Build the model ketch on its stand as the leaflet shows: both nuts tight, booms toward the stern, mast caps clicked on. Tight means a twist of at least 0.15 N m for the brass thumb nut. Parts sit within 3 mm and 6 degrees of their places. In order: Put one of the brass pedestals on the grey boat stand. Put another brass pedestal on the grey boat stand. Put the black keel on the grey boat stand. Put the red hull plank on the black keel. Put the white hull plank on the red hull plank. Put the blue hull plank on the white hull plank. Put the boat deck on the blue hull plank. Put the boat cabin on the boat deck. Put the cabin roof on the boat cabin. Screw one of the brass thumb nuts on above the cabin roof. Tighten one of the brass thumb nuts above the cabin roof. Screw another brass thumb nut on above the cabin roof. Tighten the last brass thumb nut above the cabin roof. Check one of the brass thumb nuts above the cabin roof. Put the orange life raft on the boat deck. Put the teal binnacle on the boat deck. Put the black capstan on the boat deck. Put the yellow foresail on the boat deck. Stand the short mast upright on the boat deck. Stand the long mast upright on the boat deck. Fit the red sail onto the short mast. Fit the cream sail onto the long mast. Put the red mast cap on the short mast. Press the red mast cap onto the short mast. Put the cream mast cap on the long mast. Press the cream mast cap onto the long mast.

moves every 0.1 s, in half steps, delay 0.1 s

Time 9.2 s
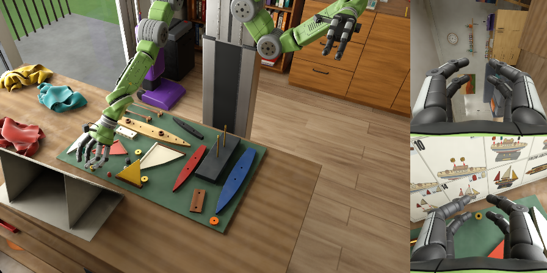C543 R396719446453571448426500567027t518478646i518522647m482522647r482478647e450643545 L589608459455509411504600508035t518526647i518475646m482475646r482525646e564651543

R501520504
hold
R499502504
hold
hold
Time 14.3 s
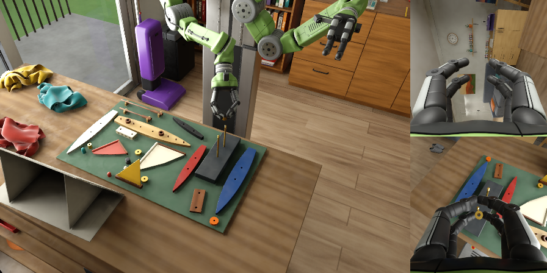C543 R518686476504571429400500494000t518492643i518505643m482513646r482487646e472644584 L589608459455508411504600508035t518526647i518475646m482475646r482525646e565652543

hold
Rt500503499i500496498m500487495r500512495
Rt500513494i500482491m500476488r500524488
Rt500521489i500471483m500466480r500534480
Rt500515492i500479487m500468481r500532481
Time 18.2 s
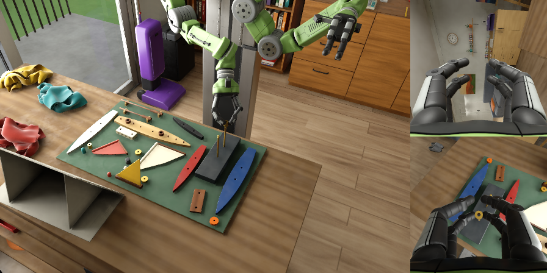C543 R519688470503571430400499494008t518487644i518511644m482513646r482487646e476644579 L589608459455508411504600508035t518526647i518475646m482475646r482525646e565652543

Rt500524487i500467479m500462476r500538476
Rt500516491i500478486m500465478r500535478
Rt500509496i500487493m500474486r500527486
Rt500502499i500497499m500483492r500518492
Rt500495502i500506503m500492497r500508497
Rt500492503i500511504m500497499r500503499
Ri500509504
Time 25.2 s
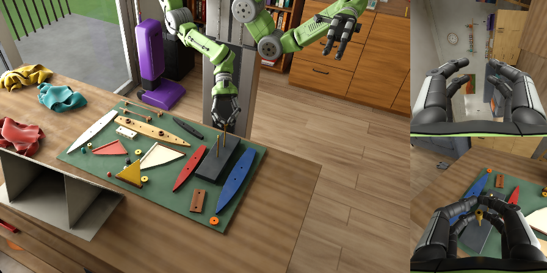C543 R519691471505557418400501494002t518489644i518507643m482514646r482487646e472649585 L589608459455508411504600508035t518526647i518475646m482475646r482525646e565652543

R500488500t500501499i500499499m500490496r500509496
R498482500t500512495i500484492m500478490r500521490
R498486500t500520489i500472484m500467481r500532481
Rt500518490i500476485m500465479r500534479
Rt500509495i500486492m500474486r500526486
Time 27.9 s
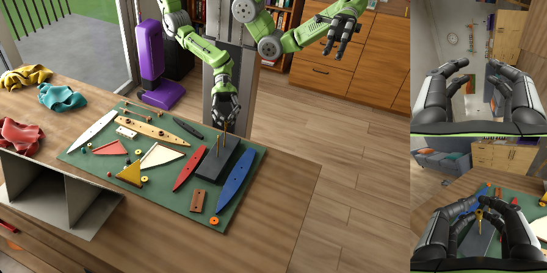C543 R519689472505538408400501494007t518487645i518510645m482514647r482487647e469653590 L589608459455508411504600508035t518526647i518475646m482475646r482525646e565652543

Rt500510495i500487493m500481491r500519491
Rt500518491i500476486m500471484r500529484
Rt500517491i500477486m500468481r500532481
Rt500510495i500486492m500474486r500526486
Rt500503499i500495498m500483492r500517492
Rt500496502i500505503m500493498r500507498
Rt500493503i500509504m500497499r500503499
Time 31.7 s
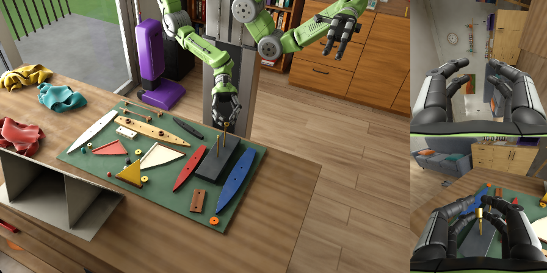C543 R519688471506537407400501494000t518492643i518506642m482513646r482488646e469654590 L589608459455508411504600508035t518526647i518475646m482475646r482525646e565652543

Rt500514493i500480488m500467481r500532481
Rt500507497i500489495m500476488r500524488
Rt500500499i500498500m500485494r500515494
Rt500493502i500508503m500495498r500505498
Rt500492503i500509504m500497499r500503499
R497500505498500499500t500496502i500506502m500494498r500507498
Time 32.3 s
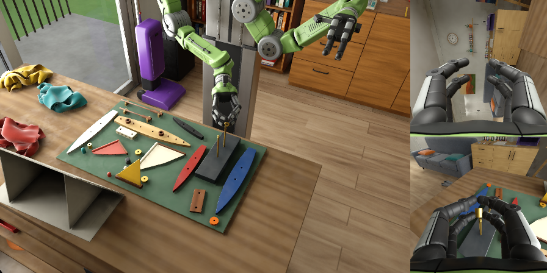C543 R519688471506537407400502494008t518486645i518511644m482514646r482486646e469654590 L589608459455508411504600508035t518526647i518475646m482475646r482525646e565652543

R494500510494500493500t500510496i500487494m500479491r500521491
R495502512492500492500t500522489i500472483m500466480r500534480
R496502509t500522488i500471481m500463476r500537476
Rt500513493i500482489m500469482r500531482
Rt500506497i500491496m500477489r500523489
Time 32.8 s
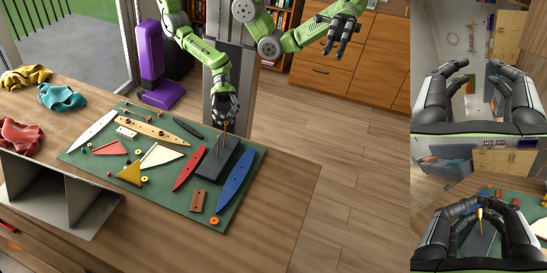C543 R518689473507533406400505494000t518493642i518504641m482512646r482488646e467655592 L589608459455508411504600508035t518526647i518475646m482475646r482525646e565652543

Rt500499499i500500501m500487494r500513494
Rt500492503i500510504m500497499r500504499
Rr500503499
Ri500507503
Rt500509496i500489495m500482492r500518492
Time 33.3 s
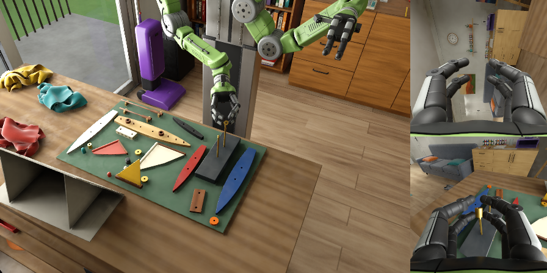C543 R518689473507533406400505494011t518486645i518512645m482514646r482486646e467655592 L589608459455508411504600508035t518526647i518475646m482475646r482525646e565652543

Rt500520490i500473485m500469483r500531483
Rt500523487i500468479m500463476r500538476
Rt500514492i500480487m500467480r500533480
Rt500507496i500489494m500476488r500524488
Rt500501500i500498500m500485494r500515494
Rt500493502i500508503m500495498r500505498
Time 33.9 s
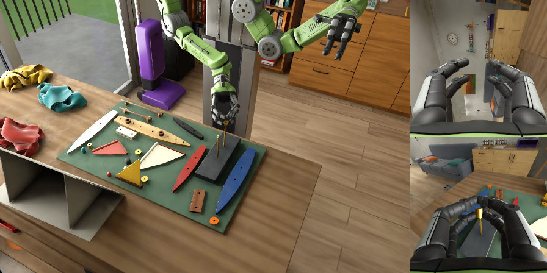C543 R518689473507533406400505494000t518492642i518504642m482513646r482488646e467655592 L589608459455508411504600508035t518526647i518475646m482475646r482525646e565652543

Rt500492503i500510504m500497499r500503499
R498498500t500496501i500506502m500494498r500506498
R498496500t500509496i500489494m500481491r500520491
R499494504t500521490i500473484m500468482r500532481
R499494513t500522488i500470481m500462476r500538476
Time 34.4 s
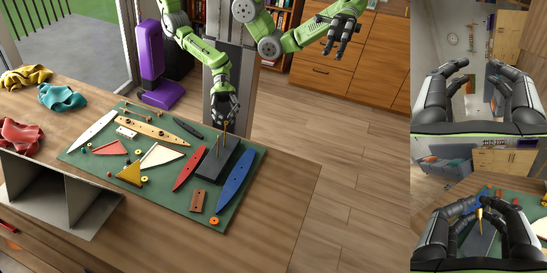C543 R518688473507533406400505494000t518493642i518504641m482513646r482488646e467655592 L589608459455508411504600508035t518526647i518475646m482475646r482525646e565652543

R496496519t500513493i500481489m500468481r500532481
R497502521t500506497i500490496m500477489r500523489
R498510517t500499500i500500501m500486494r500514494
R498516509t500493503i500509504m500496499r500504499
R498514500t500492503i500510504m500497499r500503499
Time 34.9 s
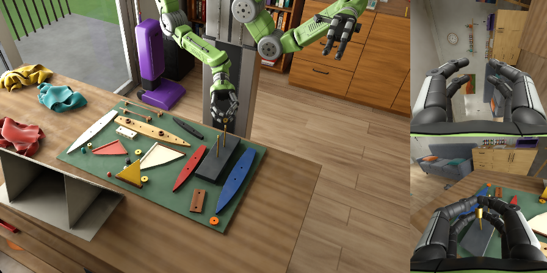C543 R518690477507533406400505494000t518490643i518506642m482513646r482487646e465655595 L589608459455508411504600508035t518526647i518475646m482475646r482525646e565652543

R500512500t500497501i500505502m500494498r500506498
R500508502t500510496i500487494m500480491r500520491
R499502502t500521490i500472484m500468482r500532482
Rt500522488i500471481m500463477r500537476
Rt500513493i500482489m500469482r500531482
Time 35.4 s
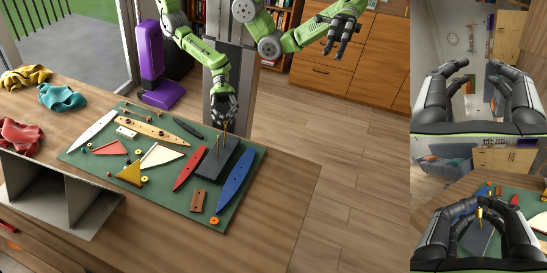C543 R518692477507533406400505494000t518494642i518504641m482512646r482488646e466656594 L589608459455508411504600508035t518526647i518475646m482475646r482525646e565652543

Rt500506497i500491495m500478489r500522489
Rt500499500i500500501m500487495r500513495
Rt500492503i500510504m500497499r500503499
hold
Rt500498501i500503501m500492497r500508497
Rt500510496i500487494m500480491r500520491
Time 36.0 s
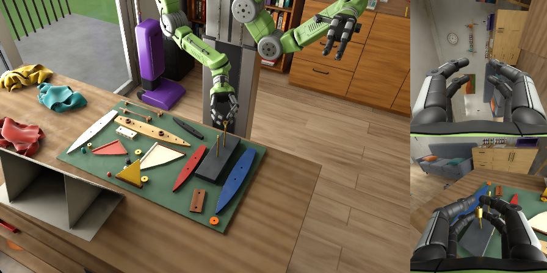C543 R518692477507533406400505494009t518486645i518512645m482514646r482486646e466656594 L589608459455508411504600508035t518526647i518475646m482475646r482525646e565652543

Rt500520490i500474485m500469483r500531483
Rt500518490i500475485m500467480r500533480
Rt500511494i500484491m500472484r500528484
R500500500t500504498i500493497m500481491r500519491
R501500498t500497501i500503502m500490496r500510496
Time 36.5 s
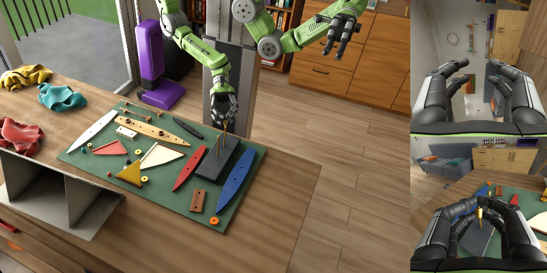C543 R518692477507533406400505494000t518493643i518504641m482512646r482488646e466656594 L589608459455508411504600508035t518526647i518475646m482475646r482525646e565652543

R501502498t500493502i500510504m500497499r500503499
R500502498t500494502
R498504499t500499500i500501500m500492497r500509497
R498504499t500511495i500484492m500479490r500521490
Rt500521489i500471483m500467480r500533480
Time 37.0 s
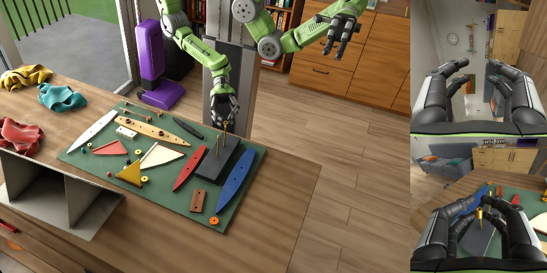C543 R518693476507533406400505494000t518490643i518507642m482513646r482487646e466656593 L589608459455508411504600508035t518526647i518475646m482475646r482525646e565652543

Rt500521489i500472482m500463476r500537476
R498500500t500512494i500483491m500470484r500530484
Rt500505497i500492496m500479490r500521490
Rt500498501i500501501m500489496r500511496
Rt500492503i500510504m500497500r500503500
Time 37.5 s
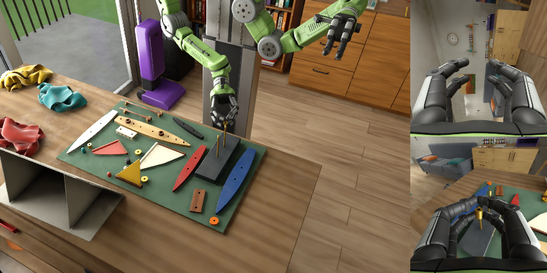C543 R518693476507533406400505494000t518492643i518504642m482513646r482487646e466656593 L589608459455508411504600508035t518526647i518475646m482475646r482525646e565652543

Rr500503499
Rt500499500i500502501m500491497r500509497
R500500500t500512494i500485492m500478489r500522489
Rt500521489i500472483m500467480r500533480
R500500498t500519490i500474483m500465478r500535478
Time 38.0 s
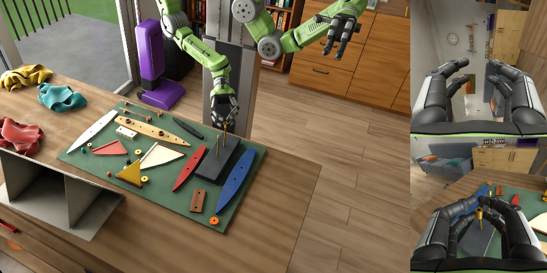C543 R518693475507533406400505494000t518493642i518504641m482513646r482488646e467656593 L589608459455508411504600508035t518526647i518475646m482475646r482525646e565652543

Rt500510495i500485492m500473485r500527485
R500502498t500503499i500494498m500482492r500518492
Rt500496502i500504502m500491497r500509497
Rt500492503i500509504m500497499r500503499
Rt500494502
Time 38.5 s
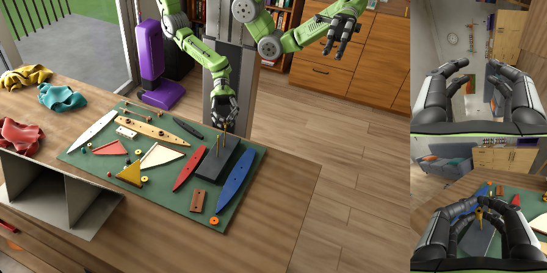C543 R518694475507533406400505494002t518489644i518507643m482513646r482487646e467656593 L589608459455508411504600508035t518526647i518475646m482475646r482525646e565652543

R499496502t500504498i500495498m500485494r500515494
R497492505t500516492i500478488m500473486r500527486
R498484507t500523487i500469479m500463476r500537476
R499478504t500515492i500479487m500467480r500533480
R500478500t500508496i500489494m500475488r500525487
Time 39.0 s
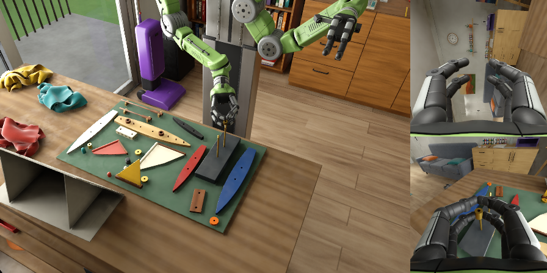C543 R518691475507533406400505494000t518493642i518503641m482512645r482488645e466655593 L589608459455508411504600508035t518526647i518475646m482475646r482525646e565652543

R500484498t500501500i500498500m500485494r500515494
R498490499t500494502i500507503m500494498r500506498
Rt500492503i500510504m500497499r500503499
Rt500494502i500508503
Rt500506497i500493496m500484493r500516493
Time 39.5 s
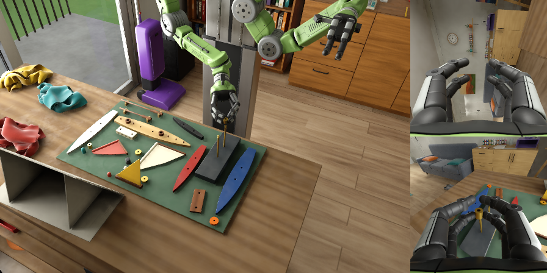C543 R518689475507533406400505494010t518486645i518512645m482514646r482487646e466655593 L589608459455508411504600508035t518526647i518475646m482475646r482525646e565652543

Rt500518491i500476486m500471484r500529484
Rt500524487i500468479m500462476r500538476
Rt500517490i500476484r500537476
Rt500510494i500485491m500471484r500529484
Rt500504498i500494497m500480491r500520490
Rt500497501i500503502m500489496r500511496
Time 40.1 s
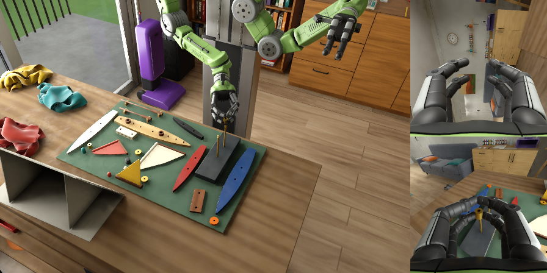C543 R518689475507533406400505494000t518493642i518504641m482513645r482488646e466655593 L589608459455508411504600508035t518526647i518475646m482475646r482525646e565652543

Rt500492503i500511505m500497499r500503499
hold
Rt500501500i500499500m500489496r500511496
Rt500515493i500479489m500474487r500526487
Rt500524487i500467478m500462476r500538476
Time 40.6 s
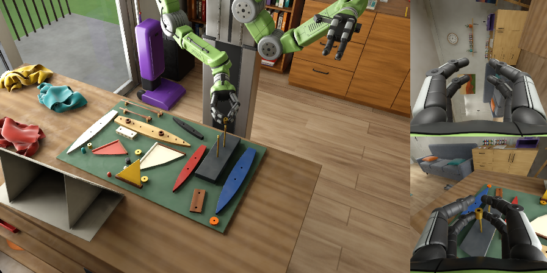C543 R518689475507533406400505494000t518492642i518505642m482513646r482487646e466655593 L589608459455508411504600508035t518526647i518475646m482475646r482525646e565652543

Rt500518490i500475483m500463477r500537477
Rt500510494i500485491m500472484r500528484
Rt500503499i500494498m500481491r500520491
Rt500496501i500504502m500490496r500510496
Rt500492503i500510504m500497499r500503499
hold
Rt500502499i500498499m500488495r500512495
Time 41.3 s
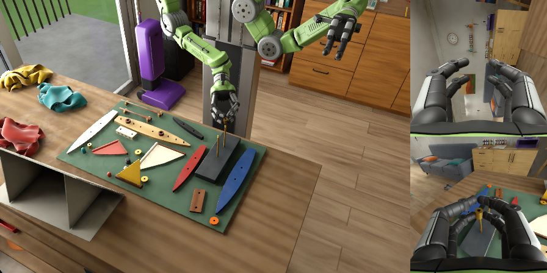C543 R518689475507533406400505494006t518487644i518510644m482514646r482487646e466655593 L589608459455508411504600508035t518526647i518475646m482475646r482525646e565652543

Rt500516493i500479489m500473486r500527486
Rt500525487i500467479m500462476r500538476
Rt500518490i500475484m500463477r500537477
Rt500510494i500485491m500472484r500528484
Rt500503498i500494497m500480491r500520491
R500498500496500501500t500496501i500503502m500490496r500510496
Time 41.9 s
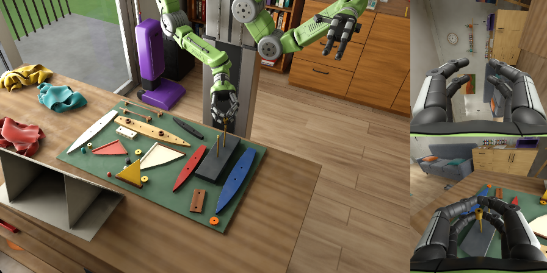C543 R518689475507533406400505494000t518493642i518504641m482512645r482488646e466655593 L589608459455508411504600508035t518526647i518475646m482475646r482525646e565652543

R499500496492500502500t500492503i500511505m500497499r500503499
R499500494490500502500i500510504
R499502494488500503500t500501500i500499500m500489496r500511496
R501500496488498503500t500515493i500480489m500474487r500526487
R501502496488498503500t500524487i500467479m500463477r500538476
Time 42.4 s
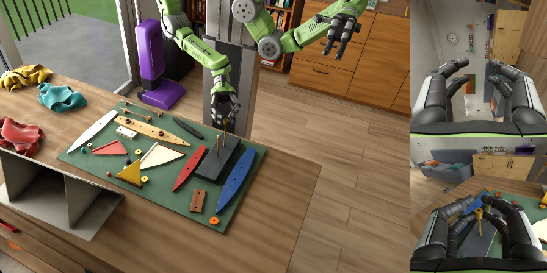C543 R518689473507526404400502494005t518488644i518509644m482513646r482487646e467657593 L589608459455508411504600508035t518526647i518475646m482475646r482525646e565652543

R499500496492500502500i500474482m500463476
Rt500511494i500485491m500471484r500529483
Rt500504498i500494497m500480490r500520490
Rt500497501i500503502m500489496r500511496
Rt500492503i500510505m500497499r500503499
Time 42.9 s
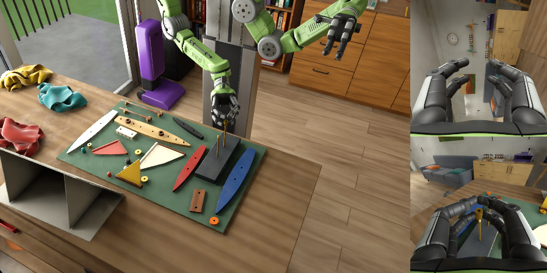C543 R519689472507522403400501493000t518492642i518505641m482513646r482487646e467658592 L589608459455508411504600508035t518526647i518475646m482475646r482525646e565652543

hold
Rt500500501i500501500m500491496r500509496
Rt500513494i500482490m500477488r500523488
Rt500523488i500469481m500465479r500536478
Rt500520489i500474483m500464478r500536477
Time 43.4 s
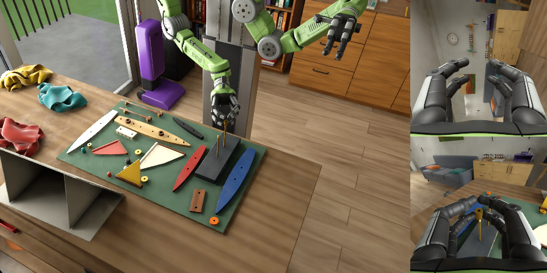C543 R519689472507522403400501493000t518493642i518503641m482512645r482488645e467658592 L589608459455508411504600508035t518526647i518475646m482475646r482525646e565652543

Rt500512494i500484491m500471484r500529484
Rt500505498i500493497m500480491r500520491
Rt500498501i500503502m500489497r500511496
Rt500492502i500510504m500497499r500503499
Rt500493502
Rt500498500i500503501m500492497r500507497
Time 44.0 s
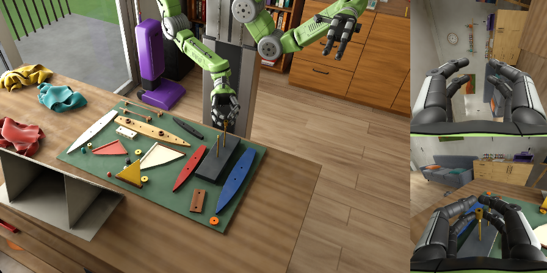C543 R519689472507522403400501493008t518487644i518511644m482514646r482487646e467658592 L589608459455508411504600508035t518526647i518475646m482475646r482525646e565652543

Rt500511495i500485493m500479490r500521490
R499500502498500500500t500522489i500471483m500467481r500533481
R497502503t500522488i500471481m500463476r500537476
R499504502t500515492i500479487m500466480r500534480
R499504502t500508496i500487493m500475487r500525487
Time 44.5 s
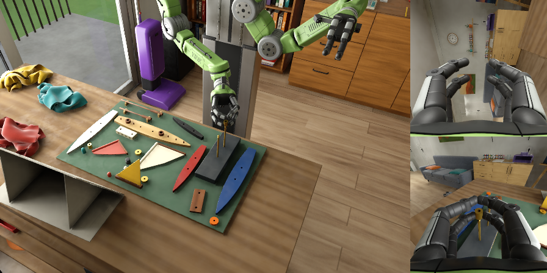C543 R518690473507521402400500493000t518494642i518504641m482512645r482488645e467658592 L589608459455508411504600508035t518526647i518475646m482475646r482525646e565652543

R499504502t500501499i500497498m500484493r500516493
R499504502t500494502i500506503m500493498r500507498
Rt500492503i500510504m500497499r500503499
hold
Rt500506497i500492496m500484493r500516493
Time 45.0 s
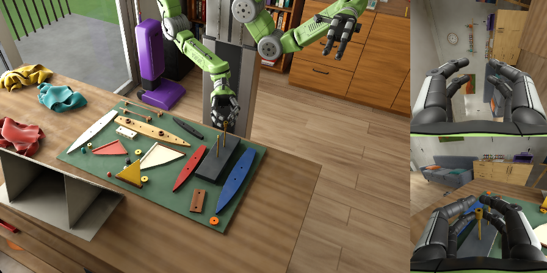C543 R518690473507521402400501493010t518486645i518512645m482514646r482487646e467658592 L589608459455508411504600508035t518526647i518475646m482475646r482525646e565652543

Rt500519491i500475486m500470484r500530484
Rt500524487i500468479m500462476r500538476
Rt500517490i500476484r500537476
Rt500510494i500484491m500471484r500529484
Rt500503498i500493497m500480491r500520491
R498502500t500497501i500503502m500489496r500511496
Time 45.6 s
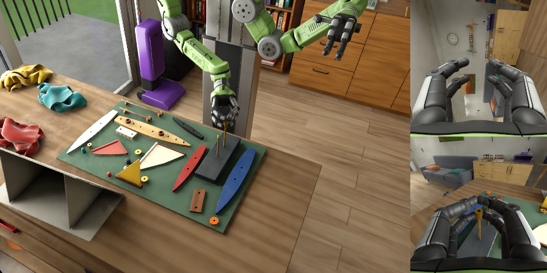C543 R518690473507521402400501493000t518492642i518504641m482513646r482488646e467658592 L589608459455508411504600508035t518526647i518475646m482475646r482525646e565652543

R498506500t500492503i500511504m500497499r500503499
R498506500i500510504
R500506500t500499500i500501500m500491496r500510496
R500506500t500513494i500482491m500476488r500524488
R498508500t500523487i500468480m500464478r500536477
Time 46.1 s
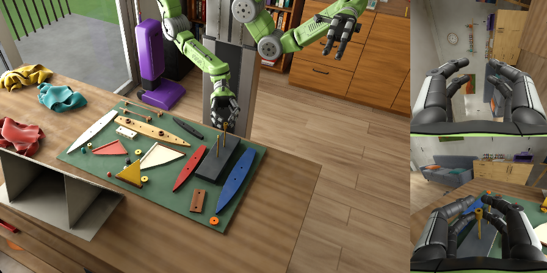C543 R519692472507521402400501493000t518493642i518504641m482513645r482488646e468659592 L589608459455508411504600508035t518526647i518475646m482475646r482525646e565652543

R499508502t500521489i500472482m500463477r500537476
R499512502t500512494i500483490m500470483r500530483
R498508500t500505498i500492497m500479490r500522490
R498506500t500498500i500502501m500488495r500512495
R499502502t500492503i500510504m500497499r500503499
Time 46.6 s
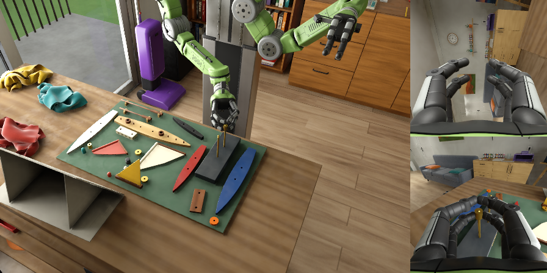C543 R518695472507521402400500493000t518492642i518504642m482513645r482487646e468659591 L589608459455508411504600508035t518526647i518475646m482475646r482525646e565652543

Ri500510504
Rt500500501i500501501m500490497r500510497
Rt500514494i500481491m500476489r500525488
Rt500524487i500468479m500463477r500537477
Ri500474482r500537476
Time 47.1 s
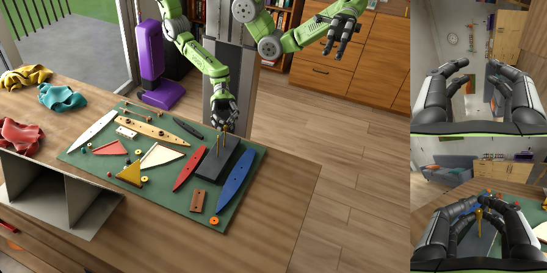C543 R518695473507521402400500493000t518493642i518503641m482512645r482488646e468659591 L589608459455508411504600508035t518526647i518475646m482475646r482525646e565652543

R498500500502500500500t500513493i500482489m500469482r500531482
R500500500510500500500t500506497i500491496m500478489r500523489
R500500498519500502500t500499500i500500501m500487495r500514495
R497502495529500501500t500492503i500510504m500497499r500504499
R498502492535502502500i500510504r500503499
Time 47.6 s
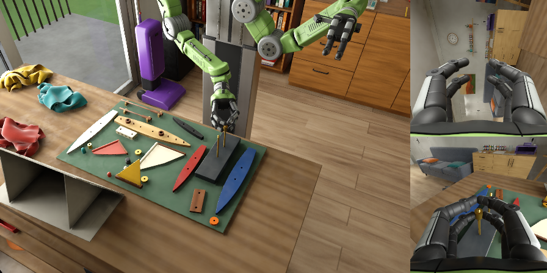C543 R518696472506534406400501494000t518490643i518506643m482513646r482486646e469656590 L589608459455508411504600508035t518526647i518475646m482475646r482525646e565652543

R500504492538500503500t500496502i500506502m500496499r500506498
R501506494536498504500t500510496i500488494m500482492r500519491
R501508496529500501500t500521490i500473484m500469483r500532482
R499512496523500501500t500522487i500470480m500464477r500537476
R499512496521500503500t500513493i500481489m500469482r500532482
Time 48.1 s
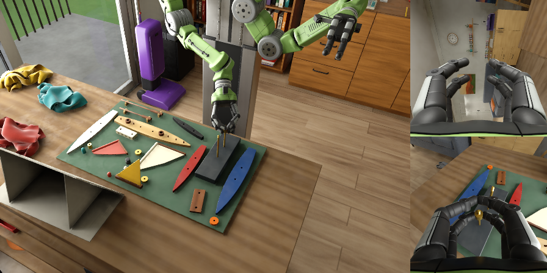C543 R519699470505559420400501494000t518494642i518503641m482512645r482488646e473649584 L589608459455508411504600508035t518526647i518475646m482475646r482525646e565652543

R500512498519500502500t500506497i500490496m500477489r500523489
R500514498515500501500t500499500i500500501m500487495r500514495
R498516499508500500500t500492503i500509504m500497499r500504499
R498518500i500510504m500497499r500503499
R499522502t500496501i500506502m500495498r500505498
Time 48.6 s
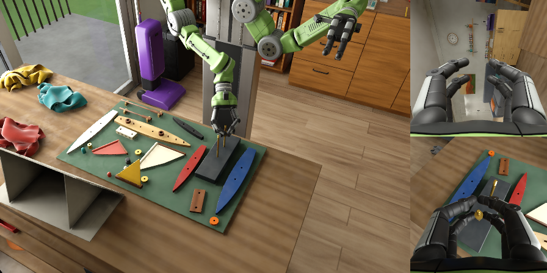C543 R519703470505568427400500494007t518487645i518510644m482514646r482487646e475648580 L589608459455508411504600508035t518526647i518475646m482475646r482525646e565652543

R499520502t500509496i500489495m500482492r500518492
R499520502t500520490i500474485m500470483r500531483
R499522502t500523488i500469480m500463477r500538476
R499520502t500514493i500480488m500468482r500532481
R499520502t500507496i500489494m500476488r500524487
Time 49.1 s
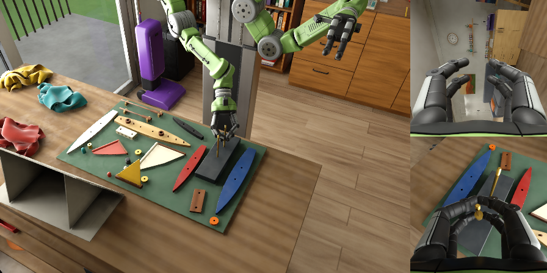C543 R519710470505568427400500494000t518494642i518504641m482512645r482488646e475650580 L589608459455508411504600508035t518526647i518475646m482475646r482525646e565652543

R500520502t500500499i500498499m500486494r500515493
R499520502t500493503i500508504m500496499r500505499
R498518500t500492503i500510504m500497499r500503499
R498516500t500495502i500507503m500495499r500505498
R500512502t500508496i500489494m500482492r500519491
